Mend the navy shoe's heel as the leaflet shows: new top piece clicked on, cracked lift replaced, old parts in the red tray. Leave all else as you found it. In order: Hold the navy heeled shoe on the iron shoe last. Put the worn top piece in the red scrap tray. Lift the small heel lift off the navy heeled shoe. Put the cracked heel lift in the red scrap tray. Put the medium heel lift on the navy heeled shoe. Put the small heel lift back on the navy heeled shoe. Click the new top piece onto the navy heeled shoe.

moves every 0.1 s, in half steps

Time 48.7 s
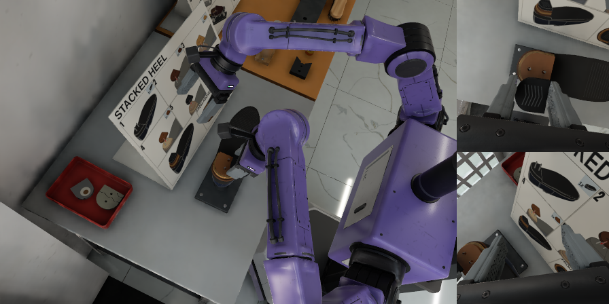C564 R498678363454584470445500583080e607628374 L526688332475596510537500593045e544638243

hold
hold
hold
L484494509
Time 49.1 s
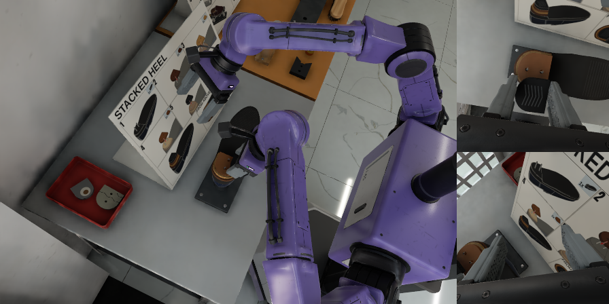C564 R498678363454584470444500583080e607628374 L526688332475596511539500592045e544639242

L467490515500502500500
L461496519500504500500
L465506515
L478514509
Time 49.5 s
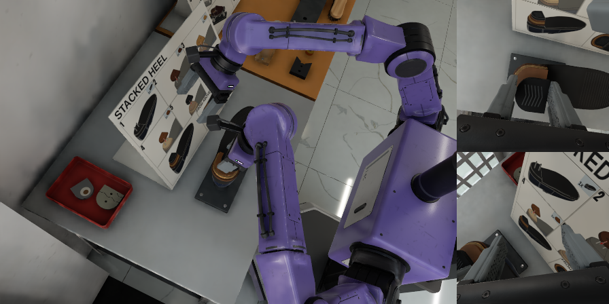C564 R498678363454584470445500583080e607628374 L520687335475596511540500592045e542639245

L490516504500502502500
L498514502
L500510500
L500508500
